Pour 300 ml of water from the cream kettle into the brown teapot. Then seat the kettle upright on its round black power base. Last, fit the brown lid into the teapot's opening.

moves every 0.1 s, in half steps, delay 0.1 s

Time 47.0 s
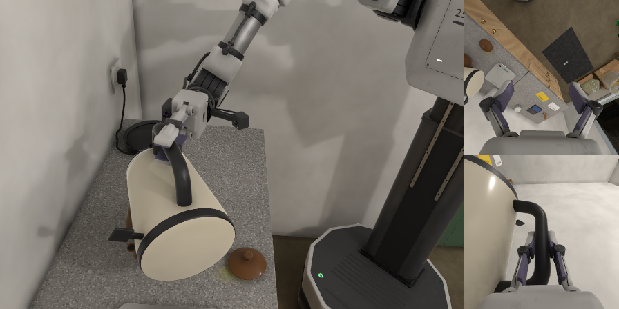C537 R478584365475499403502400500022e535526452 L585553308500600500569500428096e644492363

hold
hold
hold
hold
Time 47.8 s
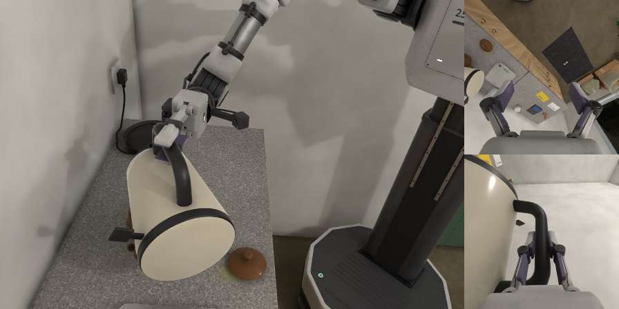C537 R478584365475499403502400500022e535526452 L585553308500600500569500428096e644492363

hold
hold
hold
hold
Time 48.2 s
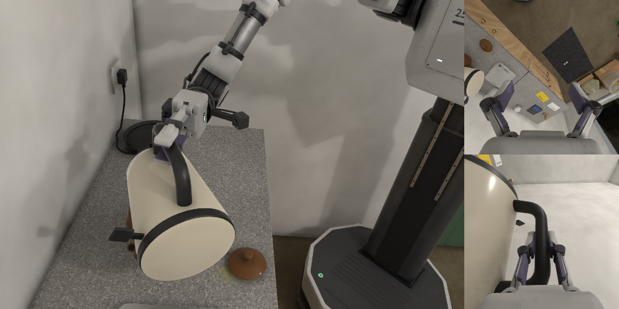C537 R478584365475499403502400500022e535526452 L585553308500600500569500428096e644492363

hold
hold
hold
hold
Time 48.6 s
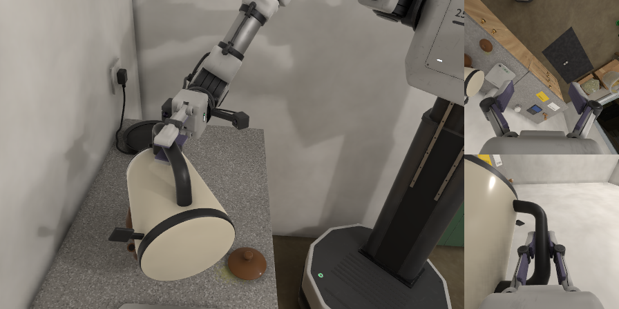C537 R478584365475499403502400500022e535526452 L585553308500600500569500428096e644492363

hold
hold
hold
hold
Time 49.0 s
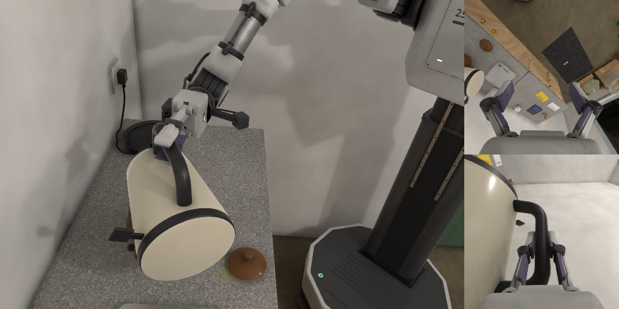C537 R478584365475499403502400500022e535526452 L585553308500600500569500428096e644492363

R502490508494500498500
R500488512492500496500
R499486516490500496500
R499488514490502498500
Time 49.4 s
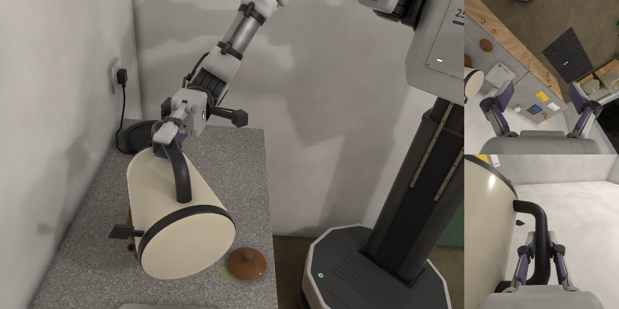C537 R478583367475497403500400503022e535527453 L585553308500600500569500428096e644492363

R500488510
hold
hold
hold
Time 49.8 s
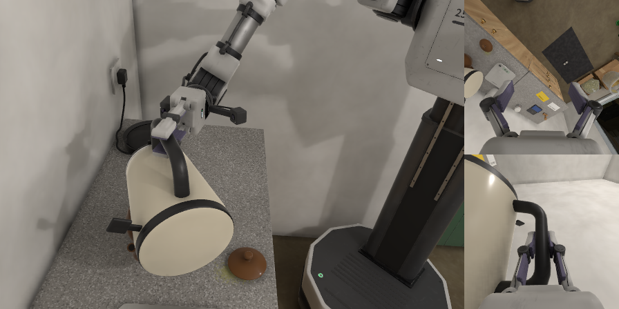C537 R477583368474495403500400505022e534527454 L585553308500600500569500428096e644492363

hold
hold
hold
hold
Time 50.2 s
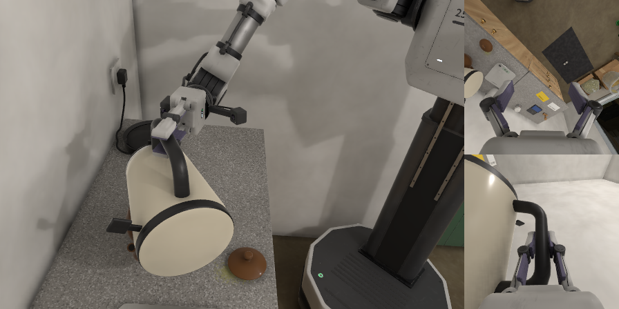C537 R477583368474495403500400505022e534527454 L585553308500600500569500428096e644492363

hold
R506494500
R508498494502500500500
R511502486506500502500
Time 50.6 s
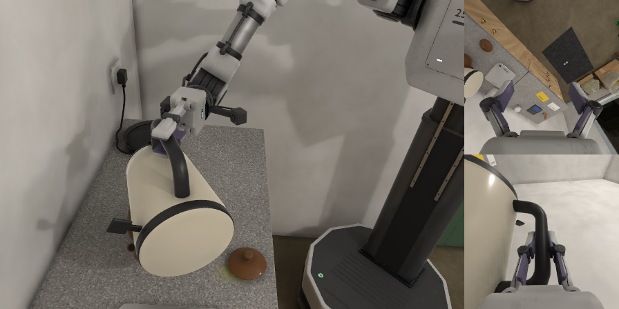C537 R477583367474495403500400505022e534527454 L585553308500600500569500428096e644492363

R515506477512500506500
R519512469518500509500
R521516465524498509500
R519516469524500509500
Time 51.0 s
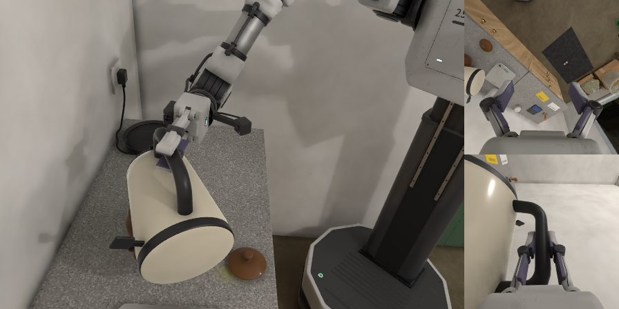C537 R480586362474506404505400492022e537526451 L585553308500600500569500428096e644492363

R517512473520500509500
R515506479514500507500
R512500488
R508496498500500500500
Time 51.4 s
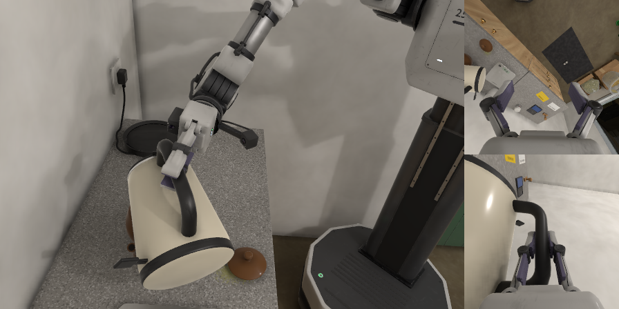C537 R482590356474518405511403478022e541525446 L586553308500600500569500428096e644492363

R504494504
hold
hold
hold
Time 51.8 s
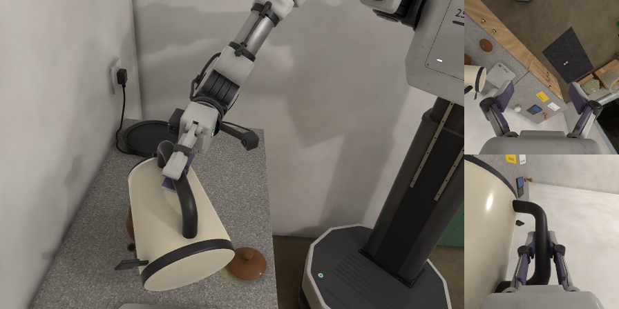C537 R482590356474518405511403478022e541525446 L585553308500600500569500428096e644492363

hold
hold
hold
hold
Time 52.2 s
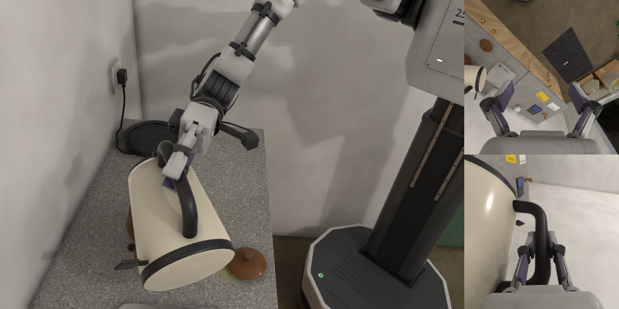C537 R482590356474518405511403478022e541525446 L586553308500600500569500428096e644492363

hold
hold
hold
hold
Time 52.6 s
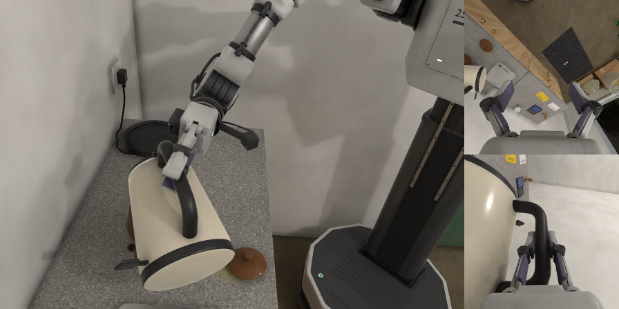C537 R482590356474518405511403478022e541525446 L586553308500600500569500428096e644492363

hold
hold
hold
hold
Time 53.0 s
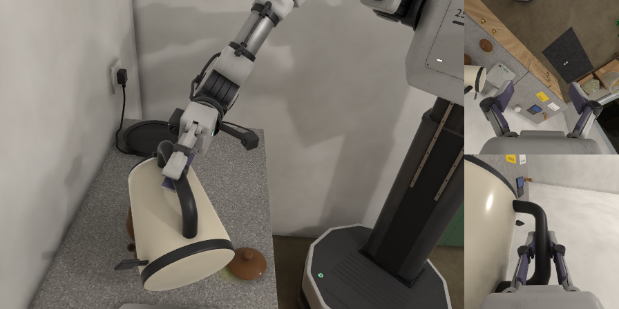C537 R482590356474518405511403478022e541525446 L586553308500600500569500428096e644492363

hold
hold
hold
hold
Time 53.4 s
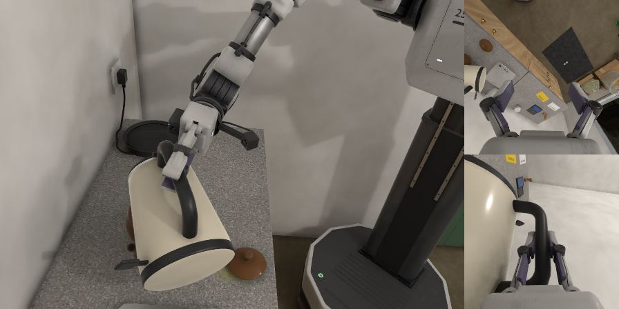C537 R482590356474518405511403478022e541525446 L586553308500600500569500428096e644492363

hold
hold
hold
hold
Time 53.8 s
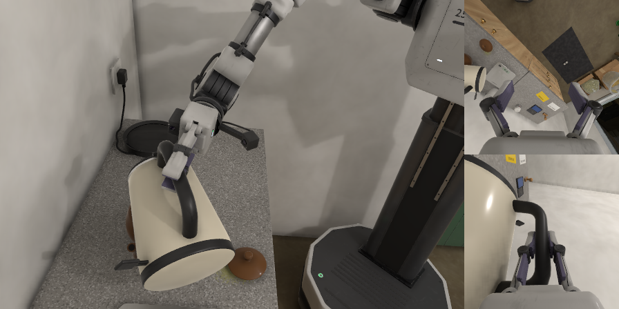C537 R482590356474518405511403478022e541525446 L586553308500600500569500428096e644492363

hold
hold
R510488506502500502500
R516484511504502502500
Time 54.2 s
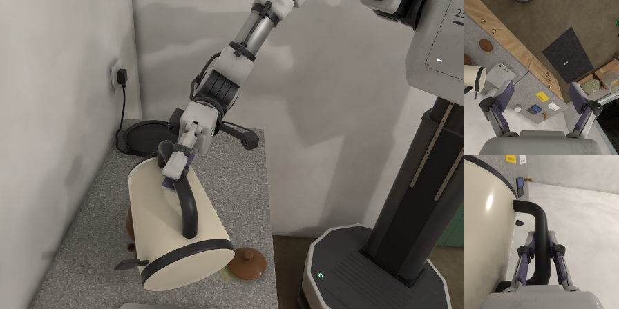C537 R483590356474519405512403478022e541524446 L585553308500600500569500428096e644492363

R523476519510502504500
R531472525514502507500
R539466534520504509500
R542464542522504509500
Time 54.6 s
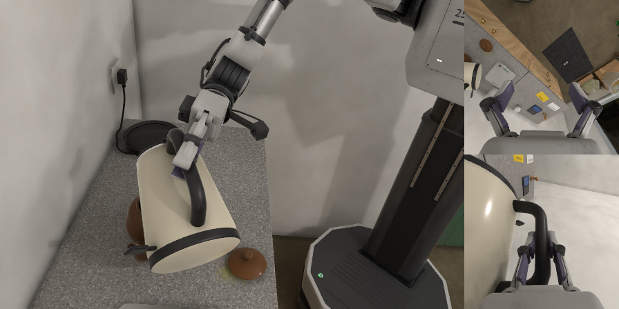C537 R488586361470528409515407467022e545513448 L585553308500600500569500428096e644492363

R544466552528504511500
R540472560531502513500
R533482567533502513500
R523494571532500511500
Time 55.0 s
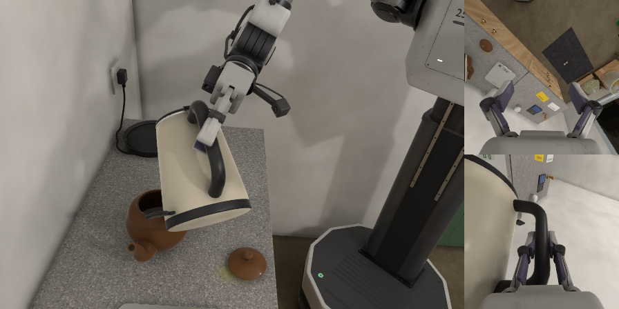C537 R495581373465545418522418446022e552497454 L586553308500600500569500428096e644492363

R513510577531498513500
R503520582533498513500
R493532586534496511500
R485538587532496511500
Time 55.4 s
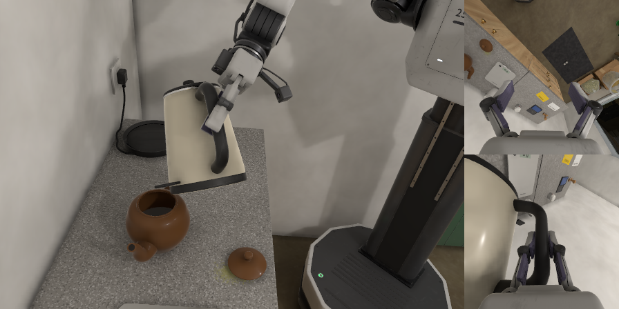C537 R496584387461557428528433432022e553492460 L586553308500600500569500428096e644492363

R478548589530494511500
R474552589530494511500
R472556589528494511500 L504498502
R469554587526494511500
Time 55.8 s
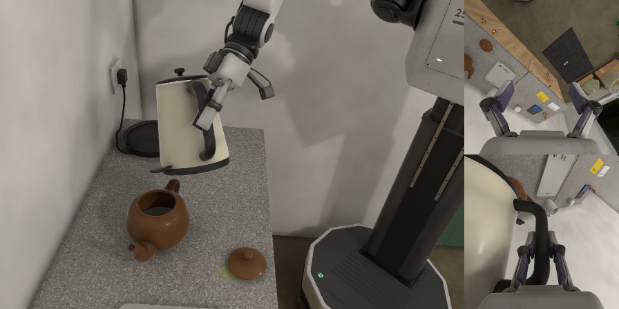C537 R489596406459568439538451421022e542495474 L585553308500600500569500428096e644492363

R467554587524494509500
R465554587524494509500
R465552585524494509500
R463550585522494511500
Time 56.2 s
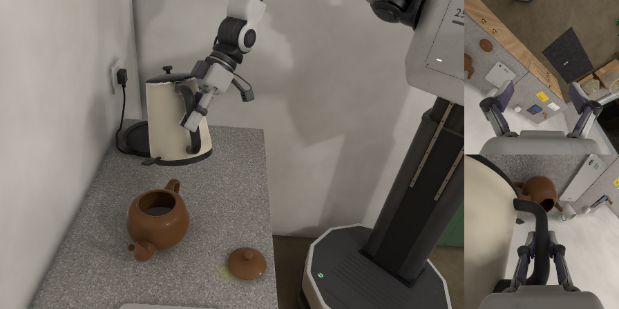C537 R482607421458572446543463418022e534500483 L585553308500600500569500428096e643492363

R463550587522494511500
R460550588522496511500
R460546590522496509500
R460542588520496511500
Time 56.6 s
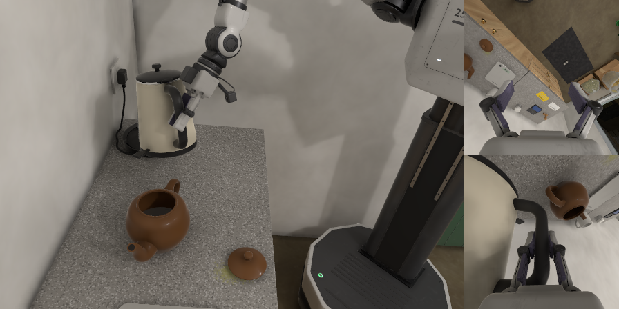C537 R472619441455576453549478416022e525512500 L585553308500600500569500428096e644492363

R465538587520496511500
R469534579518498509500
R473524565516498509500
R480518553514498509500
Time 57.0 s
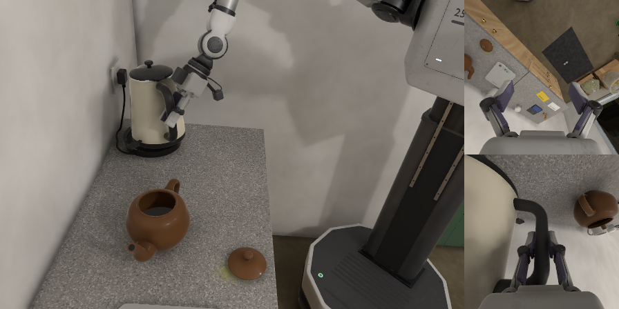C537 R464627457452577458552487416022e523519512 L585553309500600500569500428096e644492363

R488510538512500506500
R495506524510500504500
R498500512
R500498504
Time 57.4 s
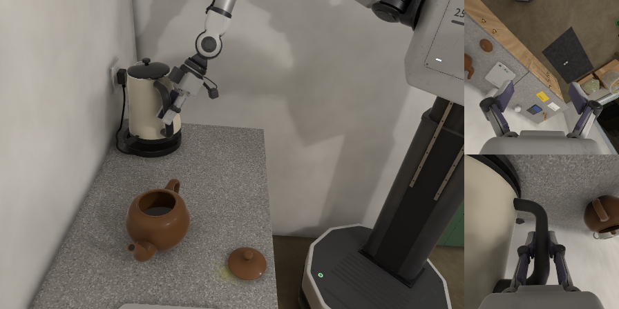C537 R462629462452578460553490416022e522521516 L585553308500600500569500428096e644492363

hold
R502496500510500506500
hold
hold
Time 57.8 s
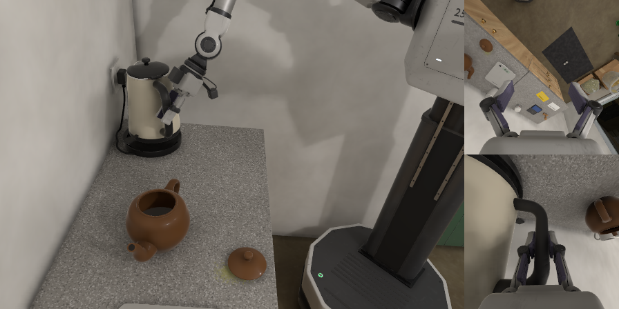C537 R462629462450578462553492415022e522522516 L585553308500600500569500428096e644492363

R504494500508500504500
hold
hold
hold
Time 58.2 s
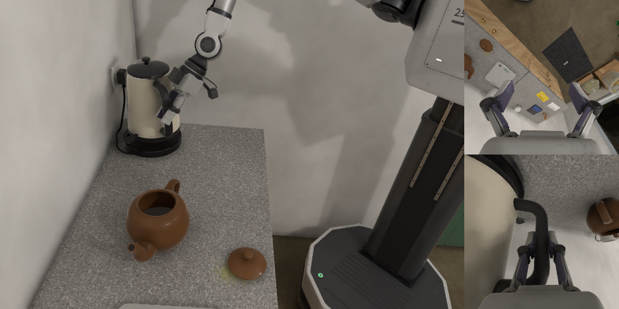C537 R462629462450578463553494415022e522521515 L585553308500600500569500428096e644492363

R504494500508500504500
R504496500
R502500498506500506500
R502504496
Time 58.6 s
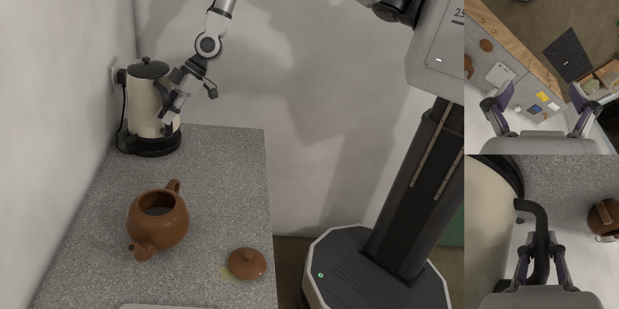C537 R462629462450579464553494415022e522521514 L585553308500600500569500428096e644492363

R500512496506500508500
R500518496
R500522496
R500520498506500506500
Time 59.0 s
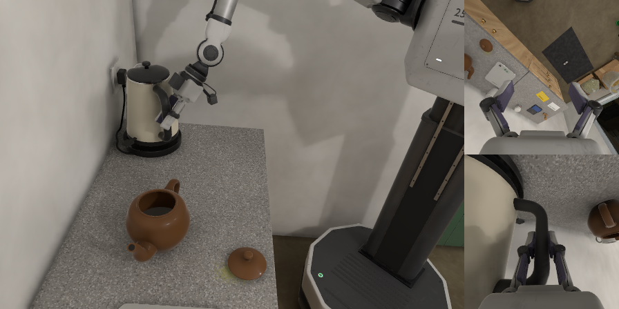C537 R461633461448577463553495415022e521523511 L585553308500600500569500428096e644492363

R502516500
R502510500
R502502500
R504504500500500500526
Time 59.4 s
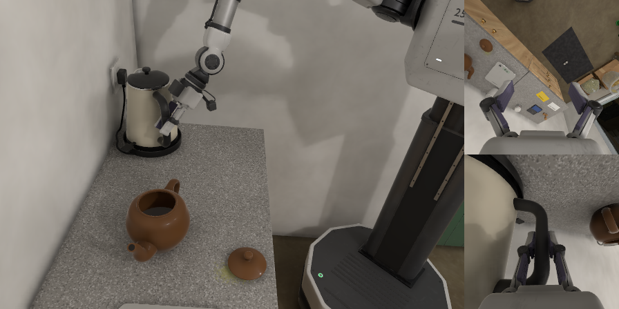C537 R461637461447577464553497415022e520526507 L585553308500600500569500428096e644492363

hold
hold
hold
hold
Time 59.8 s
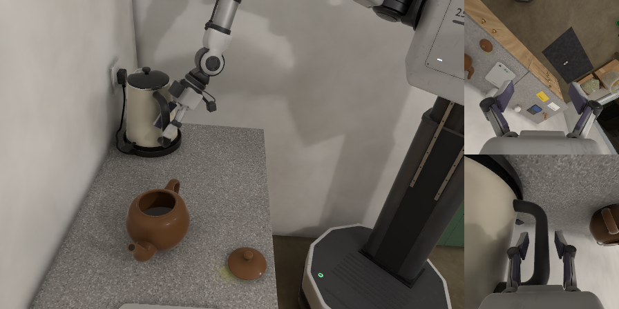C537 R461638461447577463553496415048e520527507 L585553308500600500569500428096e643492363

hold
R510492504
R514486509
R521478515
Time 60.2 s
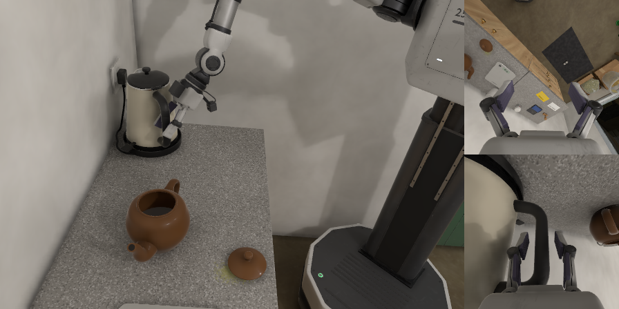C537 R462637461447577464553496415048e520527507 L585553308500600500569500428096e643492363

R529470521
R539464526
R545462526
R549464516
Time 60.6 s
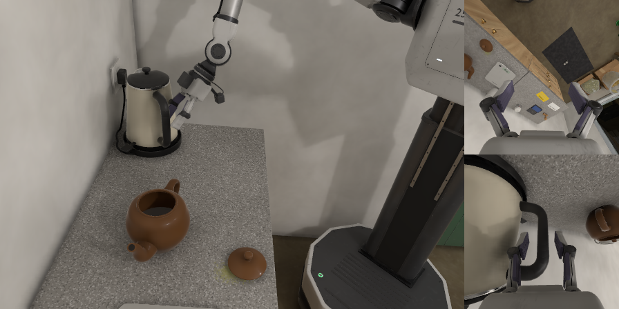C537 R468632466447577464553496415048e522524518 L585553308500600500569500428096e643492363

R556470502500498498496
R563476478502498494500
R568482459504498494496
R572490441504496496500
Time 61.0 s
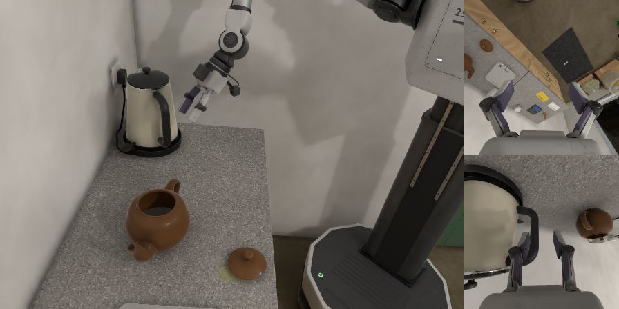C537 R481626463449578464554496416042e525519524 L585552309500600500569500428096e643493363

R577500431506496498500
R575508427506494500500
R573514423504492502496
R565520419500490506500
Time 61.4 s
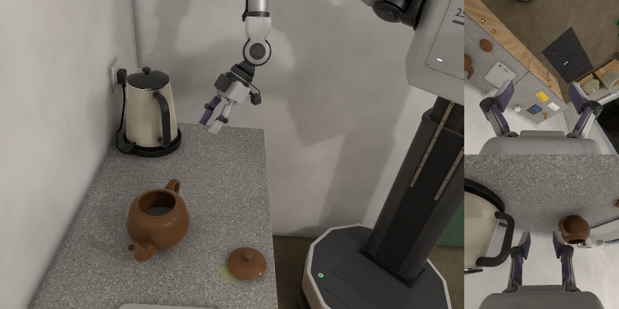C537 R494627451450580466556499417040e525512505 L585553308500600500569500428096e643493363

R559524414496486510500
R556528408492482512500
R552530404488478512500
R546528402486476509500
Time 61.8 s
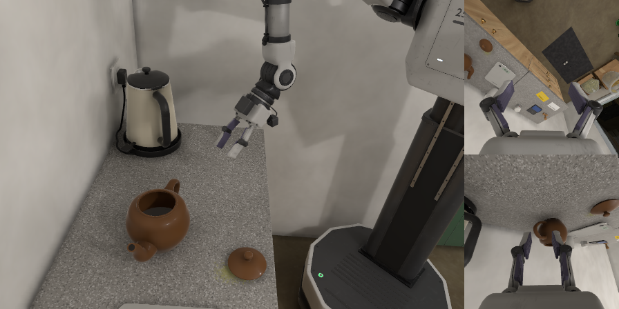C537 R507634430449574457566501424038e533516465 L586553308500600500569500428096e643492363

R542528400484476509500
R540528398484476509500
R538528397486476509500
R536526399490476508500
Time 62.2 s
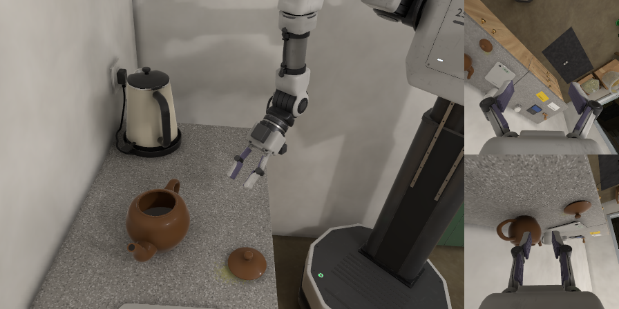C537 R515639412452567443576499434038e540523448 L586553308500600500569500428096e643492363

R536528401494478506500
R536526411496482504500
R533522425500488502500
R524516447502492502500
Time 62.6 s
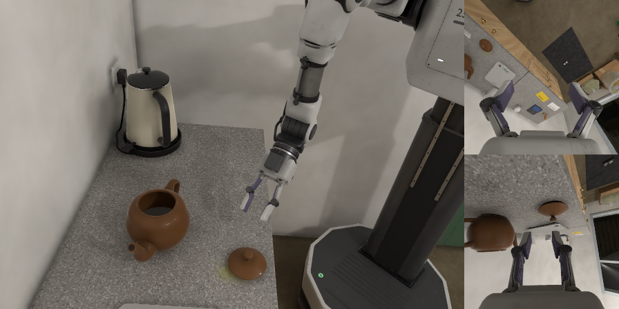C537 R523646393458564435584499445038e551532433 L586553308500600500569500428096e643492363

R515508469502496500500
R509504486
hold
R500498502
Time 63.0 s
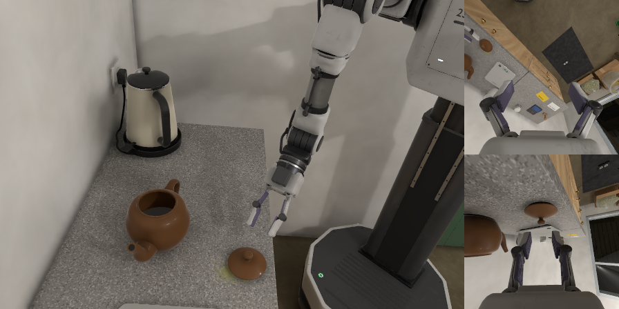C537 R526648386460564435585500447038e557535428 L586553308500600500569500428096e643492363

hold
hold
hold
hold
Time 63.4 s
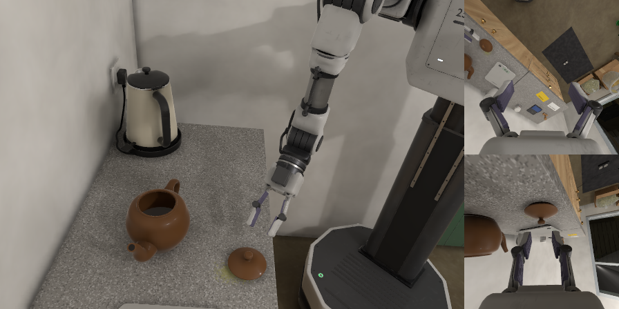C537 R526648386460564435585500447038e557535428 L586553308500600500569500428096e643492363

R498500502
R496500502
hold
hold
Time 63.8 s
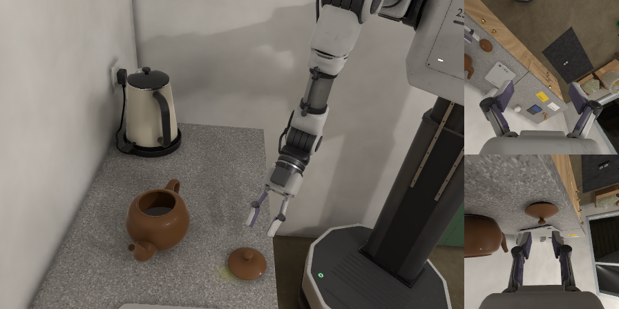C537 R525648386460564435585500447038e556535428 L586553308500600500569500428096e643492363

hold
R498504496
R494510490
R489520482
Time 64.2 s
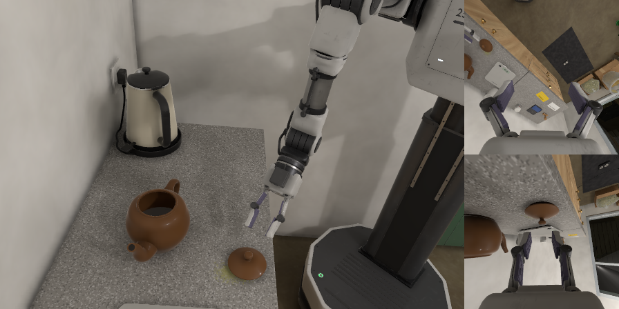C537 R524649386460564435585500447038e556535428 L586553308500600500569500428096e643492363

R483526473
R481532469
R481532469
R485526475
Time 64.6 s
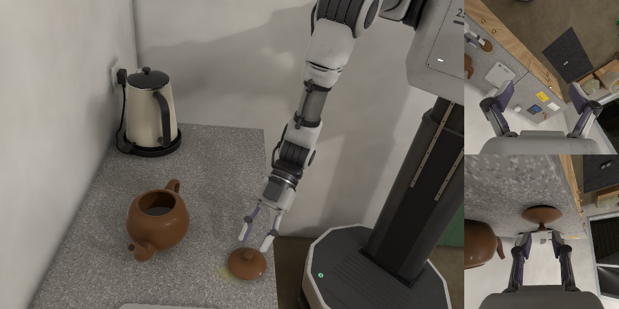C537 R520656379460564435585500447038e555544428 L586553308500600500569500428096e643492363

R489516484
R494510490
R496504494
hold
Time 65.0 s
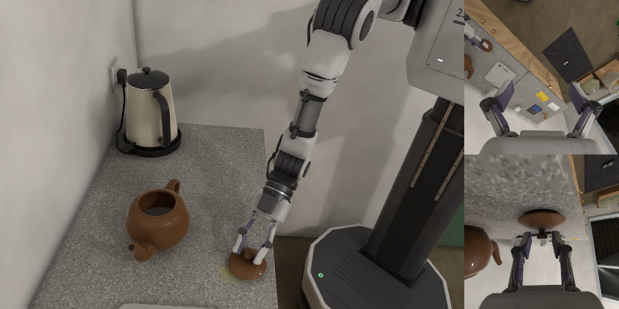C537 R519658376460564435585500447038e555547428 L586553308500600500569500428096e643492363

hold
R502498502500498500473
hold
hold
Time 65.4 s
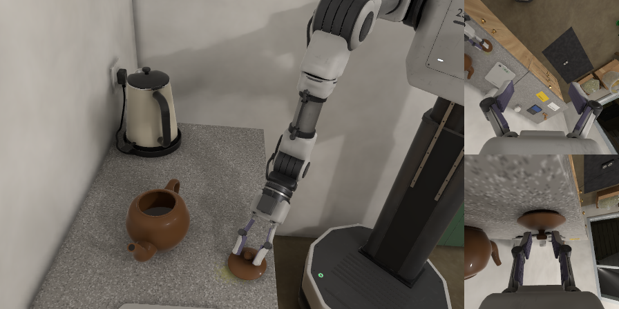C537 R518659376460564435586500448021e554548428 L586553308500600500569500428096e643492363

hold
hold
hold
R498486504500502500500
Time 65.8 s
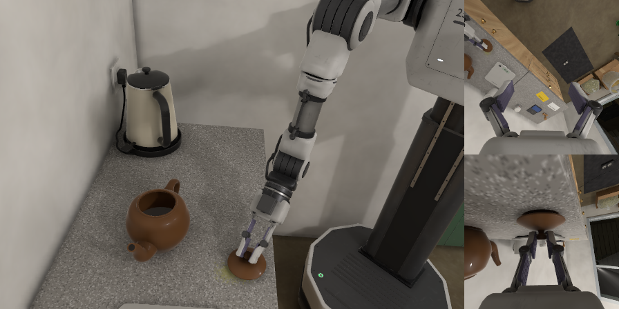C537 R518659376460564435586500448018e554548428 L586553308500600500569500428096e643492363

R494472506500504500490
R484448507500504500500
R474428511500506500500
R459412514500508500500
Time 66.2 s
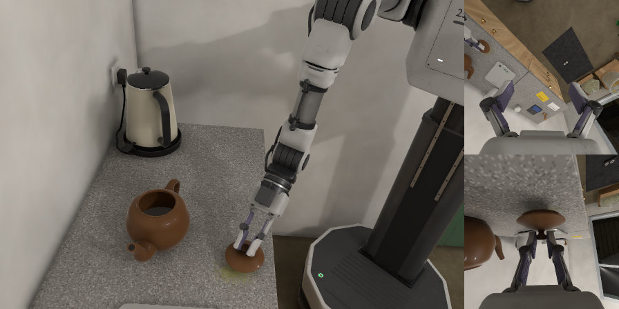C537 R516651376459564436584500446019e554543428 L586553308500600500569500428096e643492363

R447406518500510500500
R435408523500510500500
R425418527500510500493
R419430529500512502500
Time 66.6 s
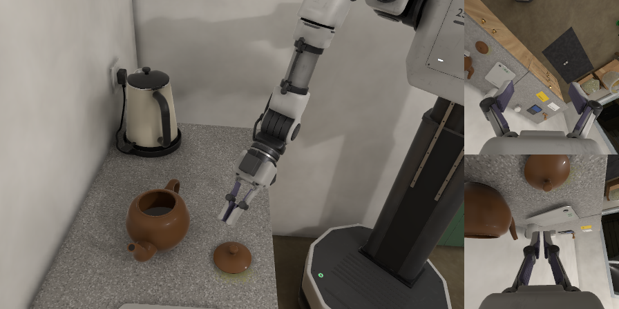C537 R504633380455565439580500441007e552527434 L586553308500600500569500428096e643492363

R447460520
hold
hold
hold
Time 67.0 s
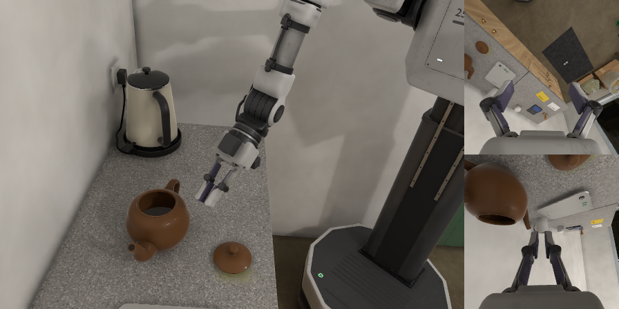C537 R495626383452564440578500437012e548521441 L586553308500600500569500428096e643492363

R510506502500498500503
R518516507500496500513
R530534509500494500500
R544548512500492500510
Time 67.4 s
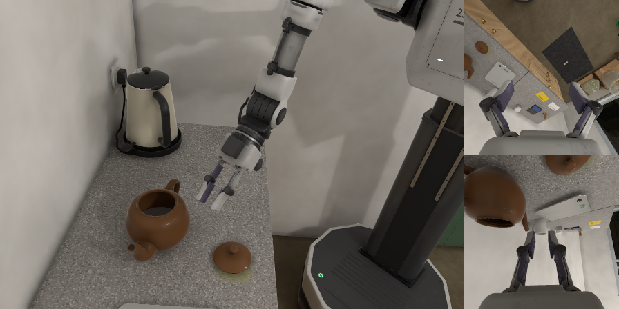C537 R497628384453564440579500439025e547521440 L586553308500600500569500428096e643492363

R559562516500490500500
R567566519500490500504
R567560521500490500500
R559550518498490500500
